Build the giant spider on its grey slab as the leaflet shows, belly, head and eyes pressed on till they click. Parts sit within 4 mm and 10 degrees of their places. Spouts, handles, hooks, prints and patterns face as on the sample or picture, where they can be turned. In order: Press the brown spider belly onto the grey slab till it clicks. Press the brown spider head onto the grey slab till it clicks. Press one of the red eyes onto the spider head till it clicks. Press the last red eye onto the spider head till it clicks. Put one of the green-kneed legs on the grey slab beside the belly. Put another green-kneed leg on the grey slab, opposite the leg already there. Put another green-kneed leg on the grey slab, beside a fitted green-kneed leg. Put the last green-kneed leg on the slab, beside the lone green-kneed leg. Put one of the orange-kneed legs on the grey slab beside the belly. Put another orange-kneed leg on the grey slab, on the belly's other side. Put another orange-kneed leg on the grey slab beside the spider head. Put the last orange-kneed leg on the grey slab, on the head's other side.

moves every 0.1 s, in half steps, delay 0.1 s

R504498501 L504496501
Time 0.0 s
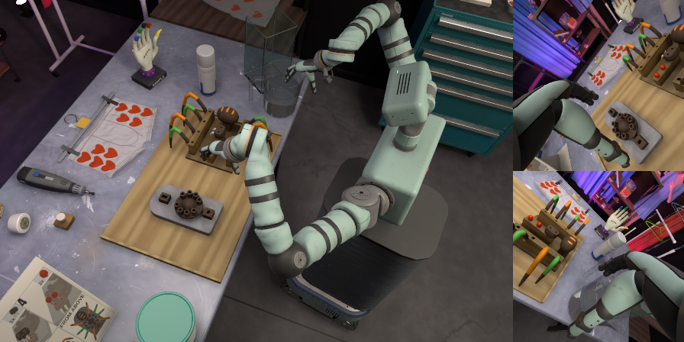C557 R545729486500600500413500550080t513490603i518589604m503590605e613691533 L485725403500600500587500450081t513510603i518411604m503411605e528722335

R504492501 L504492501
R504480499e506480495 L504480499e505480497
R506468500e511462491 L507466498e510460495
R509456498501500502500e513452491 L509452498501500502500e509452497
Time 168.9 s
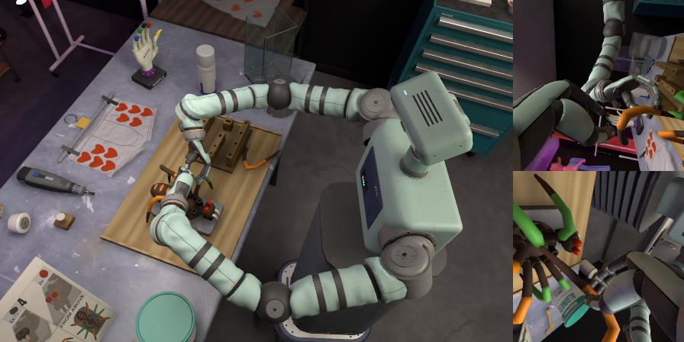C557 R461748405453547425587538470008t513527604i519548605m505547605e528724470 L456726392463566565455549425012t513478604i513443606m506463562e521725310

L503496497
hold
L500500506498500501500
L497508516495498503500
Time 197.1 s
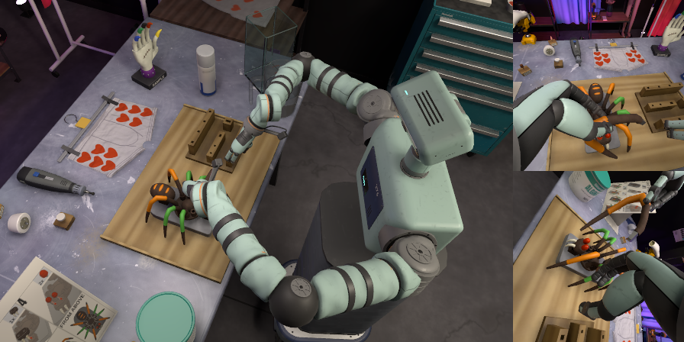C557 R496749429490597520425506434035t513515604i520564606m506563605e548721499 L474729390534572561594468485003t513471605i513450606m505463554e525683300

R503500511491512502500
R501498502
hold
hold
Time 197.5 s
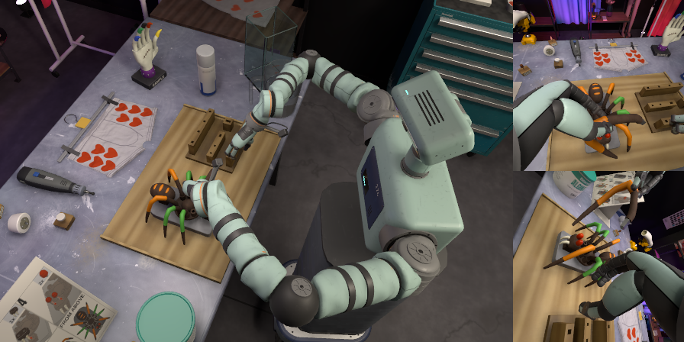C557 R497750432491598515420502440035t513515604i520564606m506563605e553722503 L474729390534572561594468485003t513471605i513450606m505463554e525683300

hold
hold
R505496497
hold
hold
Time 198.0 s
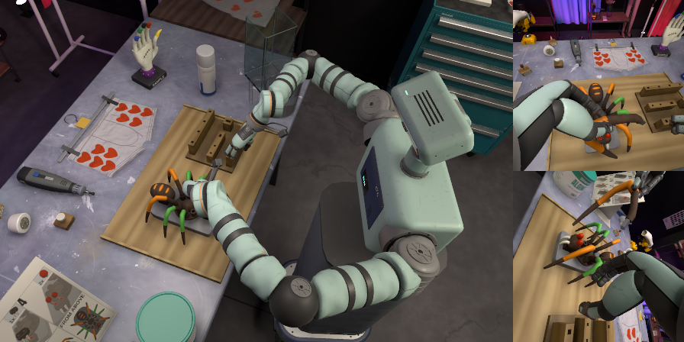C557 R497750432491598515420502440035t513515604i520564606m506563605e553722503 L474729390534572561594468485003t513471605i513450606m505463554e525683300

hold
L502466499
L502440499496496501500
L499454502480480504500
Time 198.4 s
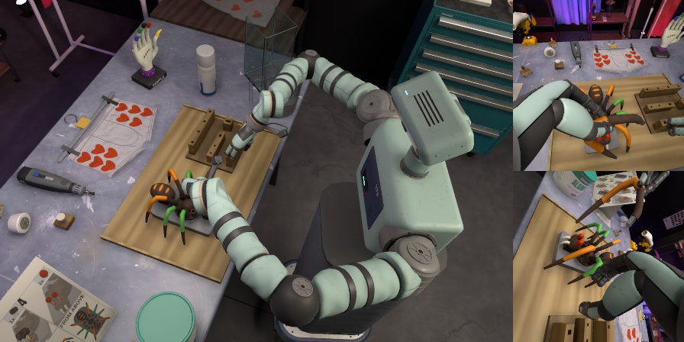C557 R497750432491598515420502440035t513515604i520564606m506563605e553722503 L474725390534572561594468486003t513471605i513450606m505463554e526682300

L494480505464466510500e519420562
L490504505455462511500e518426585
L488520505453460511500
L486532504452460508500
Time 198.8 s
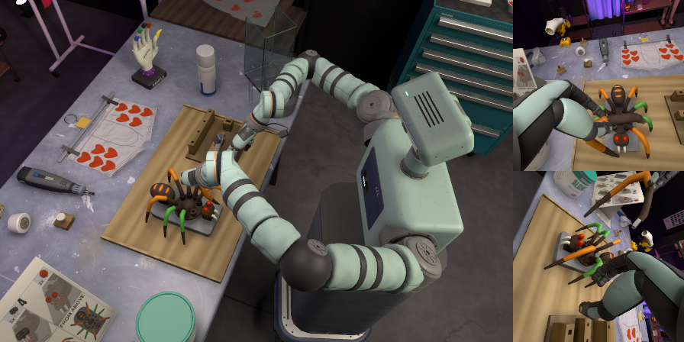C557 R497750432491598516420502440035t513515604i520564606m506563605e553722503 L472723390519586548595473512003t513471605i513450606m505463554e529667311

L484542504450462506500
L484562504449466503500
L486578504453470503500
L491588502462476501500
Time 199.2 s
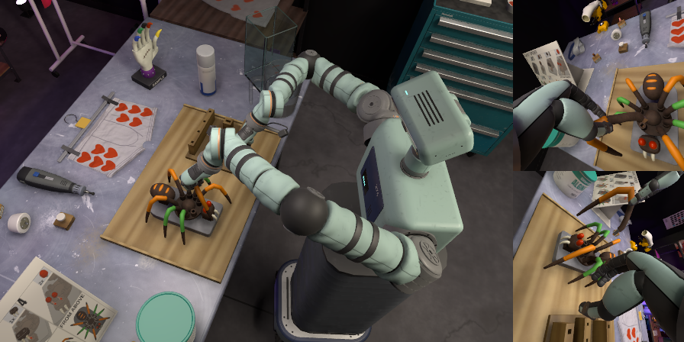C557 R497750432491598515420502440035t513515604i520564606m506563605e553722503 L467736391506599512586489549003t513471605i513450606m505463554e530665336

L496592501473484500500e483582564
R504496495 L499582498485492500500e481574536
L501564496
L503536497498500501500
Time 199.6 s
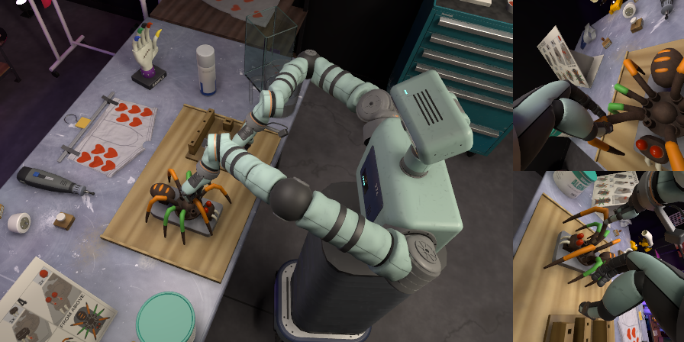C557 R497750432491598515420502440035t513515604i520564606m506563605e553722503 L465755391506600496581498559003t513471605i513450606m505463554e526681351

hold
hold
hold
hold
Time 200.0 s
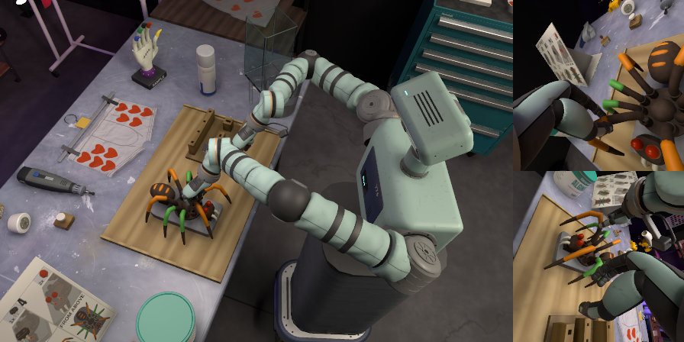C557 R497750432491598515420502440035t513515604i520564606m506563605e553722503 L465758391506600495581499559003t513471605i513450606m505463554e526684352

hold
L502498494
L502496492
L502496494
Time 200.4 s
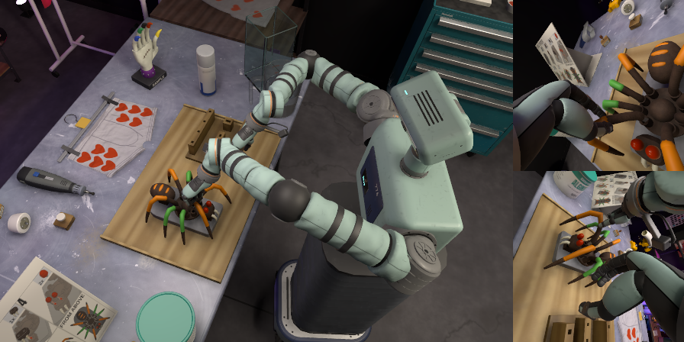C557 R497750432491598515420502440035t513515604i520564606m506563605e553722503 L465758391506600495581499559003t513471605i513450606m505463554e526684352

hold
hold
hold
L504500499496500501500t502492498
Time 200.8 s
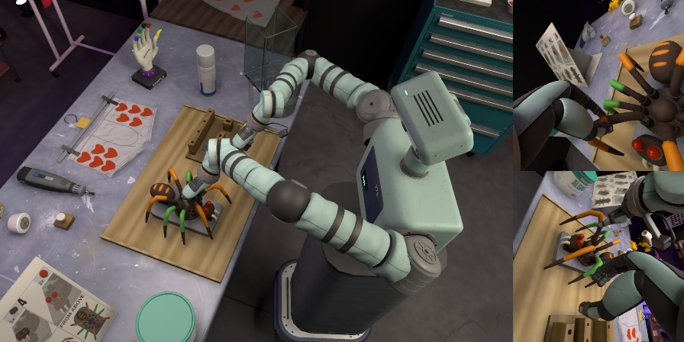C557 R497750432491598515420502440035t513515604i520564606m506563605e553722503 L465758390506600495581499559003t513471605i513450606m505463554e526684352

L504502499489500501500e500520513
L502502499487500500500
L503502497489500501500
L505500497494500500500e498516506
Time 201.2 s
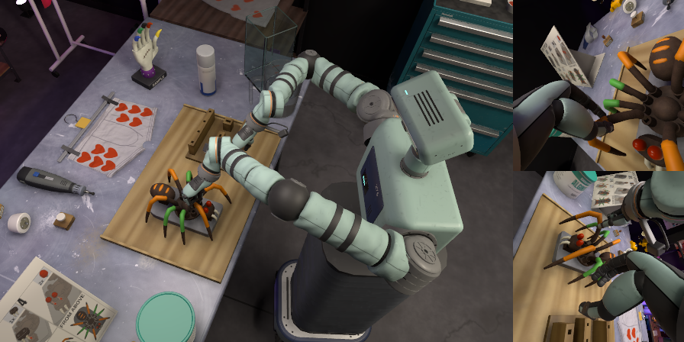C557 R497750432491598515420502440035t513515604i520564606m506563605e553722503 L465759390505599488581503559003t514471605i513450606m505463554e526686354

hold
hold
L501498496499506498500
L501498496497512495500
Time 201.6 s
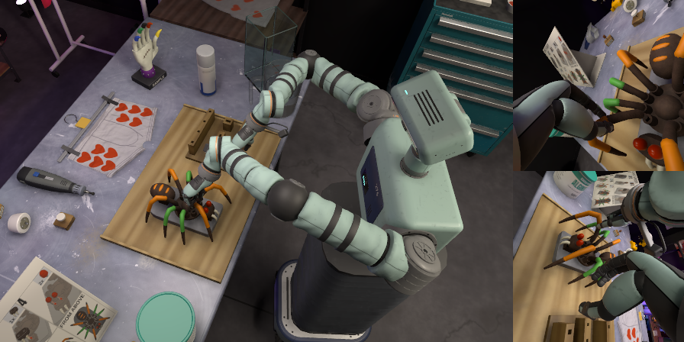C557 R497750432491598515420502440035t513515604i520564606m506563605e553722503 L466759390506599485581504558003t514471605i513450606m505463554e525688355

hold
L501500496500504500500
L503506497
L503510497
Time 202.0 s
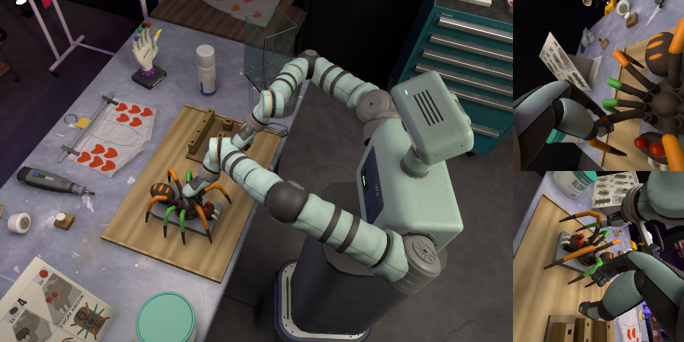C557 R497750432491598515420502440035t513515604i520564606m506563605e553722503 L465760390507598484584503554003t514471605i513450606m505463554e525688354

L503506497
hold
hold
hold
L501500498t501485495i503514495
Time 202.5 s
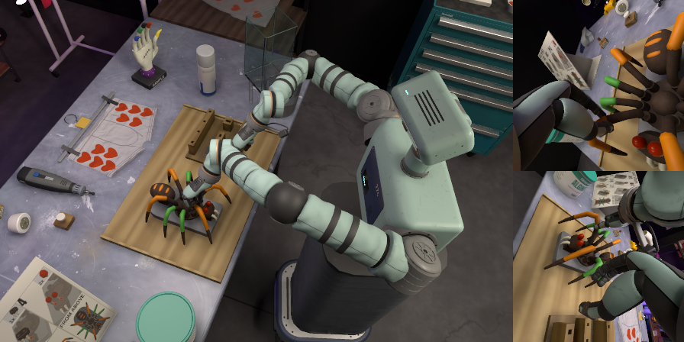C557 R497750432491598515420502440035t513515604i520564606m506563605e553722503 L465761390507598484584503553003t514471605i513450606m505463554e525689354

L501504498t502477491i504522490
L502508499t503474488i505526487
L502510499m500500499
L502516501
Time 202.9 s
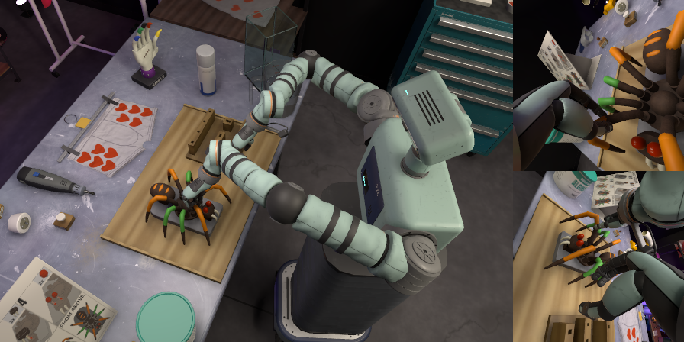C557 R497750432491598515420502440035t513515604i520564606m506563605e553722503 L465762390507598484584503554001t513470605i514450606m505463554e525690354

L500520500
L500518500
L502514501
L502508499
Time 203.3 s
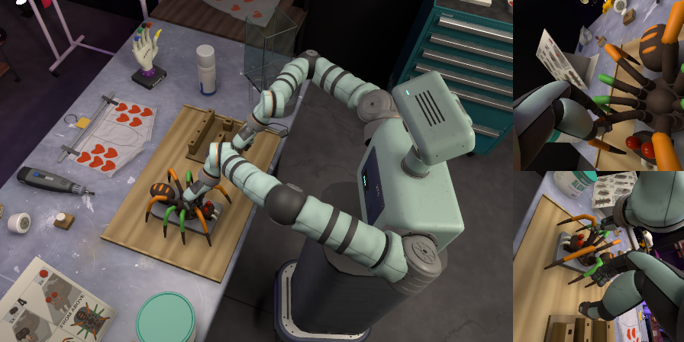C557 R497750432491598515420502440035t513515604i520564606m506563605e553722503 L465765390506598484584503554000t512470604i513450605m505463554e524693355

L502508499
hold
L502508499501500498500
hold
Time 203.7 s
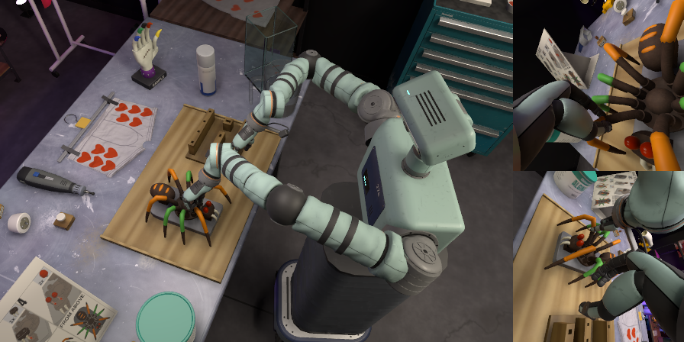C557 R497750432491598515420502440035t513515604i520564606m506563605e553722503 L465765390506598484584503554000t512470604i513450605m505463554e524693355

Lt504481493i504520492
L502502499t501493498i501507498
L502496499t500501500i500499500
Lt500501500i500499500
Lt500501500i500499500
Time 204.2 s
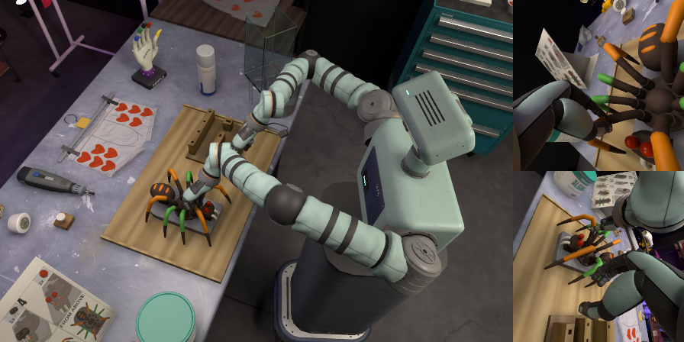C557 R497750432491598515420502440035t513515604i520564606m506563605e553722503 L465765390507598484584503554003t512471605i513449606m505463554e524692355

L503496497t500502500i500498500
R503496497500500500500 L503490497t501506499i500495499m500500501
R503496497 L502472501t501507499i500495499m500501504
L499448502t501504500i500497500
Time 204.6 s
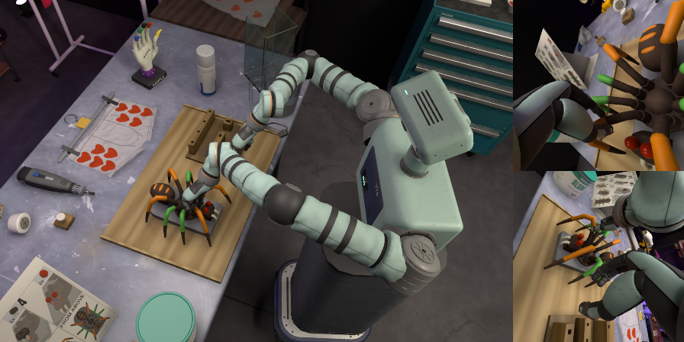C557 R497750432491598515420502440035t513515604i520564606m506563605e553722503 L465765390507598484584503554007t512474604i513446606m505463554e524692355

L497422497m500502504
L494404486m500501503
L489408459m500500502
L487420438m500500502
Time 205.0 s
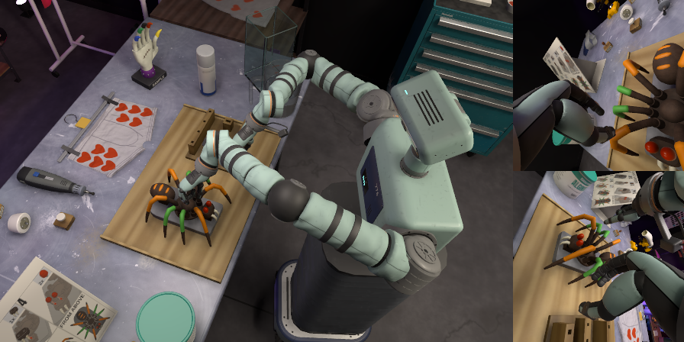C557 R497750432491598515420502440035t513515604i520564606m506563605e553722503 L464752390507598484584503554012t513478604i513443606m506465558e526684352

L489440440m500500502
L493460454
L497478474m500499501e503486489
Lm500499501
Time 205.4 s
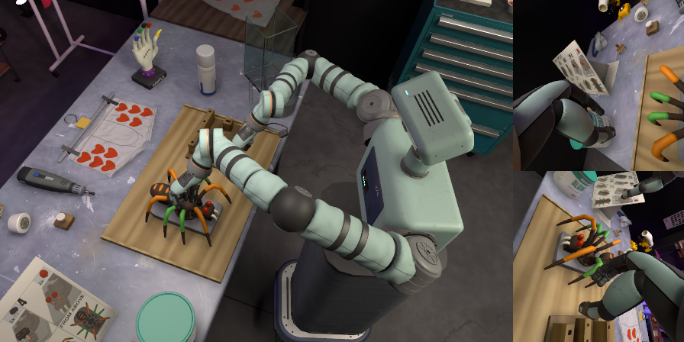C557 R497750431491598515420502440035t513515604i520564606m506563605e553722503 L461736378507599484584503554012t513478604i513443606m506465561e526674342

hold
Lm500499501
hold
hold
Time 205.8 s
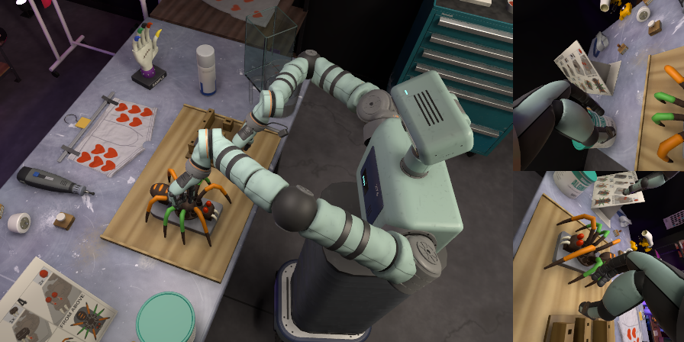C557 R497750432491598515420502440035t513515604i520564606m506563605e553722503 L461735378507598484584503554012t513478604i513443606m506464562e526673342

L504498495
L504498495
hold
hold
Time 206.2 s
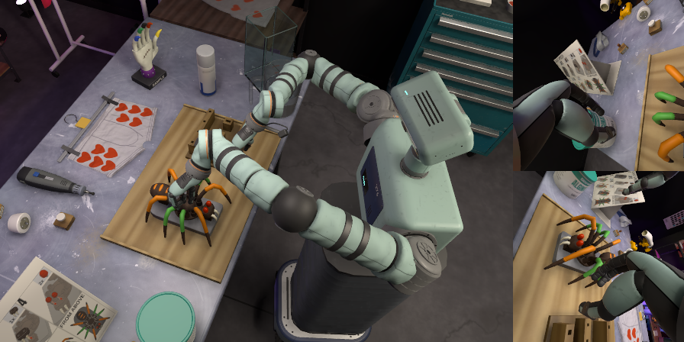C557 R497750432491598515420502440035t513515604i520564606m506563605e553722503 L461735377507598484584503554013t513478604i513443606m506463562e526673342

hold
hold
hold
hold
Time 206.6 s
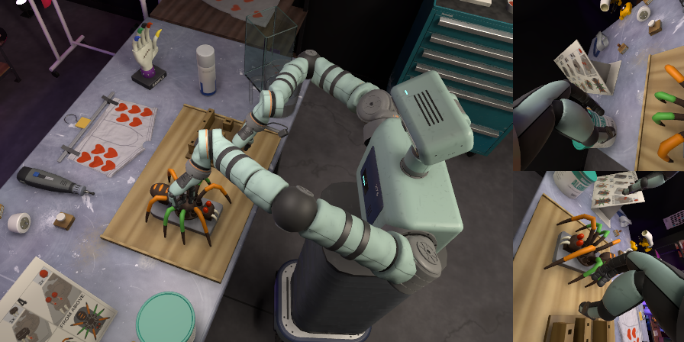C557 R497750432491598515420502440035t513515604i520564606m506563605e553722503 L461735377507598484584503554013t513478604i513443606m506463562e526673342

hold
hold
hold
hold
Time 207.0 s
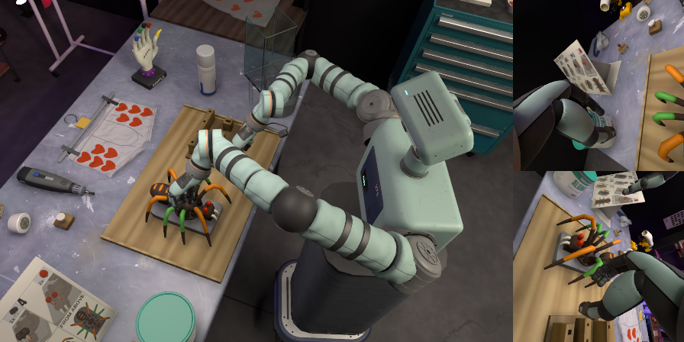C557 R497750432491598515420502440035t513515604i520564606m506563605e553722503 L461735377507598484584503554013t513478604i513443606m506463562e526673342

hold
hold
hold
hold
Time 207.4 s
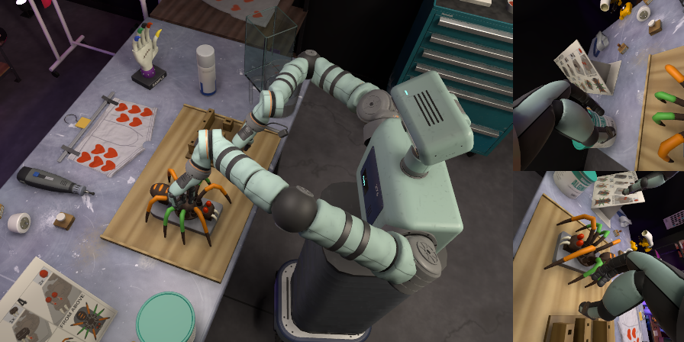C557 R497750432491598515420502440035t513515604i520564606m506563605e553722503 L461735377507598484584503554013t513478604i513443606m506463562e526673342

done
